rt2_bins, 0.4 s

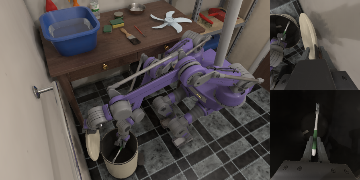R 519 21 264, 12 6 -99, 54 -84 1, 14. L 688 9 597, 25 -34 -91, 91 -24 34, 39. Camera 660 505 1430, -29 -59 -76, -90 44 0

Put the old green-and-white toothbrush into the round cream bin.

0 128 128 120 128 128 128 255 128 128 128 128 128 128 132
